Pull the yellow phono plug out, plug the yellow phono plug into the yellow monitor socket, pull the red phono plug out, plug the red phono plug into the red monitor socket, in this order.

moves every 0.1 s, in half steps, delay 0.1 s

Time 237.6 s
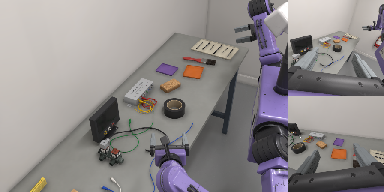C539 R617708635406528518514487598094e622645576 L510697434501517599600499499094e580714344

hold
B504500494
B514500480
R500500500 B527499461
L493502507 B538498445
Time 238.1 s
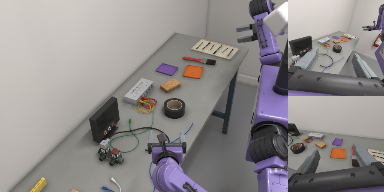C539 R622708637406527522519487597094e622645578 L505697441506517598600500494094e569715348

R494504506 B544498437
L496502508 B543498439
B537498447
B526499462
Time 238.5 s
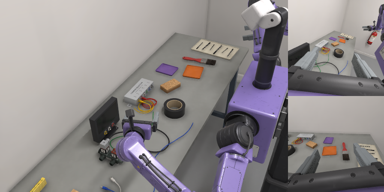C539 R635709644412528538535488593094e626645585 L485698471523517596597499477094e534714367

B512500483
R502498496 L504498492
R501496494
L503498493
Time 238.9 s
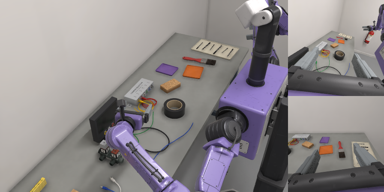C539 R638708644413528540538487591094e627645586 L483697476526517595597499474094e529714371

hold
hold
hold
hold
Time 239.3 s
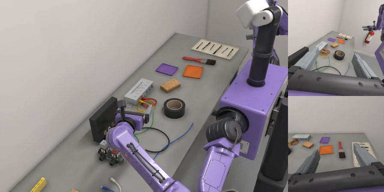C539 R637708644413528540538488592094e627645586 L483698476526517595597499474094e529714371

hold
hold
hold
hold
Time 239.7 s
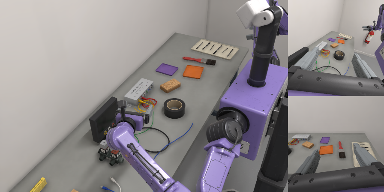C539 R637708644413528540538487592094e627645586 L483698476526517595597499474094e529714371

hold
L488482515505496497500
L474464532510494493500
L454440557517488489500
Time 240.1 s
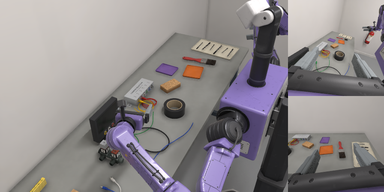C539 R637708644413528540538487592094e627645586 L482695477525515596597498475094e527713372

L441428574520484487500
L428420587522478483500
L422418596522474483500
L418424604518470480500
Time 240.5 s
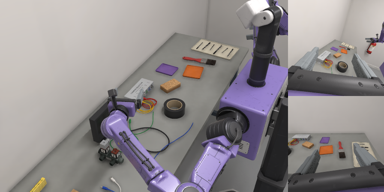C539 R637708644413528540538487592094e627645586 L471684490517502599598492484094e517704376

L414432609515466480500
L411446615513462479500
L411458618510460479500
L413476624504458478500
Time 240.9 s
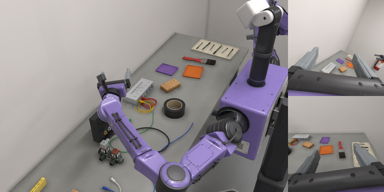C539 R637708644413528540538487591094e627645586 L458674508498494600598482501094e507690386

L416492626499456477500
L425512628492456477500
L435530626487456477500
L449550621483456478500
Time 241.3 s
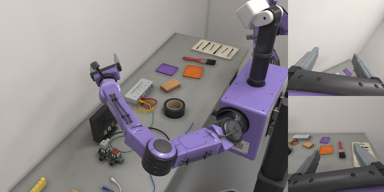C539 R637708644413528540538487591094e627645586 L445674528476498597593470523094e499679401

L460568616478458479500
L475582609473460477500
L488594600470464477460
L502604593465466477460
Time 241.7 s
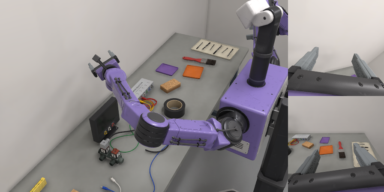C539 R637708644413528540538487591094e627645586 L440684544459512590583464543094e495671415

L514614585464468479460e540414652
L527620576462472480461e557418659
L539626568459474479500e574428667
L549626558459478479500e594442671
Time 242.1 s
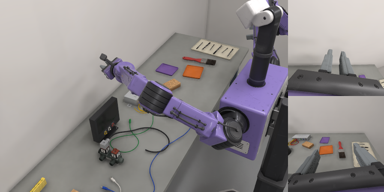C539 R637708644413528540538487591094e627645586 L443704559447537576569466564022e502655444

L558624550459480479500e601460668
L567622542459482479500e586488642
L575622536458484480500
L585624529457488479500
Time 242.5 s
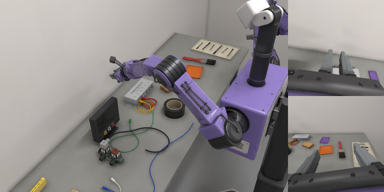C539 R638708644413528540538487591094e627645586 L452724567446559560558474577022e515651468

L595624523455492477500
L601622517457494476500
L607616512457496476500
L608606507458496478500
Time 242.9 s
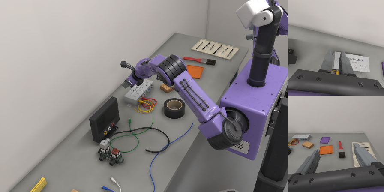C539 R637708644413528540538487592094e627645586 L467743571452577542552487584022e515659478

L605594502461498478500
L593578498466498482500
L577560496473500485500
L551538497483500490500
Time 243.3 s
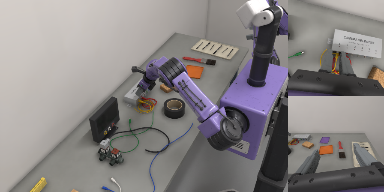C539 R637708644413528540538487592094e627645586 L483757571461589525550498587022e517667486

L528520498491500494500
hold
hold
hold
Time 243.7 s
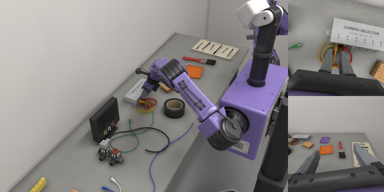C539 R637708644413528540538487592094e627645586 L486760571463590521550500587022e518668487

L500518500
L497534502e502520513
L493550504
L490554507
L488550508e482546510
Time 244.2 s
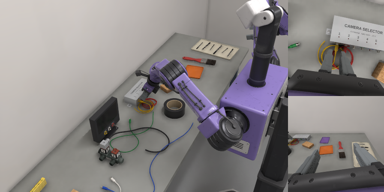C539 R637708644413528540538487592094e627645586 L486765571463591521550500587022e518672489

L486544507e483544507
L487534506
L489526505
L495516503
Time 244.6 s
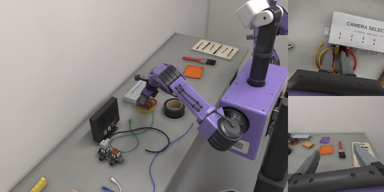C539 R637708644413528540538487592094e627645586 L483772572463591521550500587022e516679490

hold
hold
L500500500500500500478
hold
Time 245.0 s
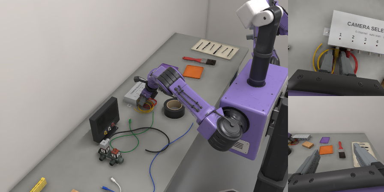C539 R637708644413528540538487592094e627645586 L483773573463590521550500587019e516680491

hold
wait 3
L504500495
L512500492
L520500487
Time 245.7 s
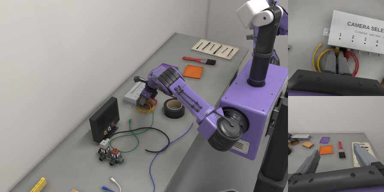C539 R637708644413528540538488592094e627645586 L483773573463590522550500587009e516679491

L527498482499500498500
L533486473
L530470470
L509442470
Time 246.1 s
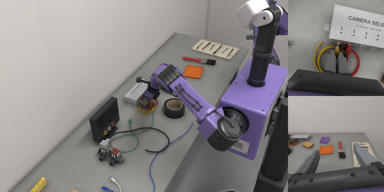C539 R637708644413528540538487592094e627645586 L487772570463590521550500587009e516677490

L493418471
L480392467
L476376461e495420436
L471370450
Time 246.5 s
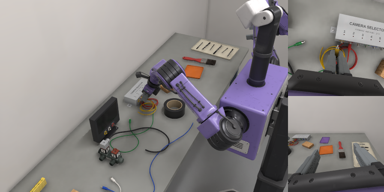C539 R637708644413528540538488592094e627645586 L486757565463591521550500587009e515664481

L464376440
L454392425
L444410410
L436438394500502500500
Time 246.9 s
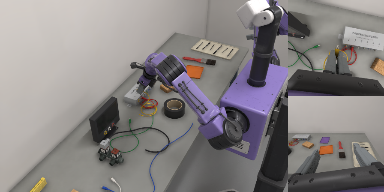C539 R637708644413528540538488592094e627645586 L479739554463591522550500586009e513653468

L430462383e476466393
L429490377e475478396
L427512378e477490405
L429540384
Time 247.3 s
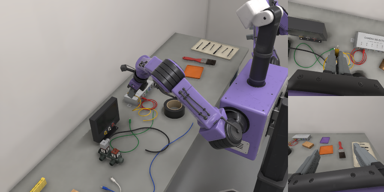C539 R637708644413528540538487592094e627645586 L468735535463590522551499586009e510648450

L432562396
L439588413
L447606429
L453618438
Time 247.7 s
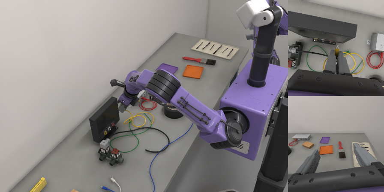C539 R637708644413528540538487592094e627645586 L458747520464591522551500586009e504652442

L454618442
L455604441e467542498
L457582440500500500500e474536491
L465558444e483524485
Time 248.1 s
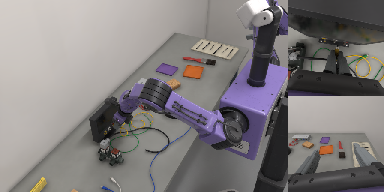C539 R637708644413528540538487592094e627645586 L451764511464591522551500586009e499659441

L473538456
L483520471
hold
hold
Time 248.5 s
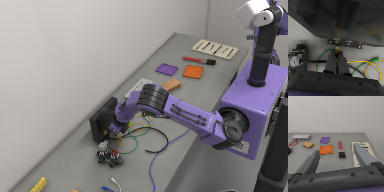C539 R638708644413528540538487592094e627645586 L448768505464591522551500586009e497661439

hold
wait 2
L497502499
L494502502500498500500
L491502504
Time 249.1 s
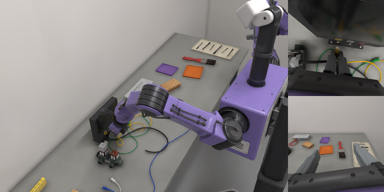C539 R637708644413528540538487592094e627645586 L448769505464591522551500586009e497662439

L489502505
L487502506
L487502506
L487502506
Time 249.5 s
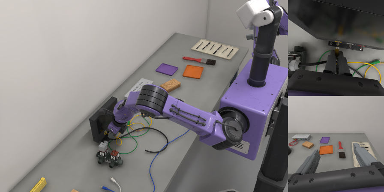C539 R638708644413528540538487592094e627645586 L446769506463591521550500587009e496663440

L486502507
L487502506
L486502507
L484502508
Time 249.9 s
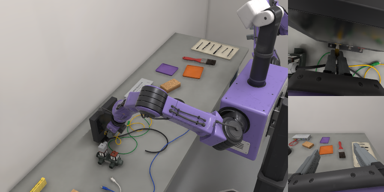C539 R638708644413528540538487592094e627645586 L445769506464591521550500587009e496664440

L481502511
L479502512
L479502512
hold
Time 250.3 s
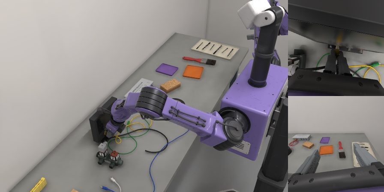C539 R638708644413528540538487592094e627645586 L444769507464591521550500587009e495665440

L487502506
L492502503
L496502501
L499502498
L502502499
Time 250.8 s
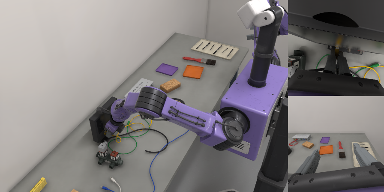C539 R638708644413528540538487592094e627645586 L444769507464591521550500587009e495664440

L502502499
hold
L502502499
hold
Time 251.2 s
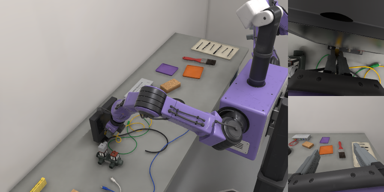C539 R637708644413528540538487591094e627645586 L444769507463590521550500586009e496664440

hold
L500502500500500500513
L500500500
L503488501
L509474499
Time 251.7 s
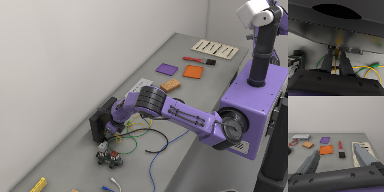C539 R637708644413528540538487592094e627645586 L444769507463590521550500587022e496664440

L519450499
L529432504
L547422524
L564424551e534452515
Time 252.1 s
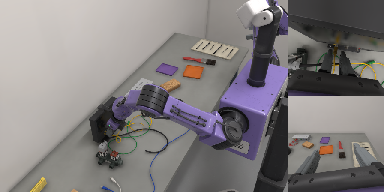C539 R637708644413528540538487592094e627645586 L447761507463590522550500587022e499659437

L575448579e534462550
L579474603e529476579
L580498615
L580508622
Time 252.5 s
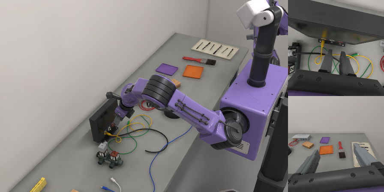C539 R637708644413528540538487591094e627645586 L458753520463590521550500587022e504654447

L580512622
L580512622
L580510622
L580512622e538528600
